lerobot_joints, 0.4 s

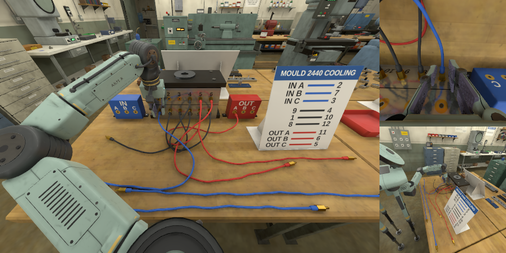R joints -52 106 70 96 -103 -100 -37, 747 -3 71, 16 -4 -99, 21 98 0, 26. Torso joints 538. Base. Head -14 41. Camera 238 -21 406, 73 -19 -66, -25 -97 0
{"j1.pos": -51.6, "j2.pos": 106.0, "j3.pos": 70.2, "j4.pos": 96.5, "j5.pos": -102.9, "j6.pos": -99.5, "j7.pos": -36.9, "grip.pos": 22, "t1.pos": 538.3, "forward.pos": 0.0, "left.pos": 0.0, "turn_left.pos": 0.0, "pan.pos": -14.4, "tilt.pos": 41.3}

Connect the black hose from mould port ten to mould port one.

{"j1.pos": -57.2, "j2.pos": 109.6, "j3.pos": 64.7, "j4.pos": 97.8, "j5.pos": -108.7, "j6.pos": -103.7, "j7.pos": -41.4, "grip.pos": 22, "t1.pos": 537.8, "forward.pos": 0.0, "left.pos": 0.0, "turn_left.pos": 0.0, "pan.pos": -14.4, "tilt.pos": 41.1}
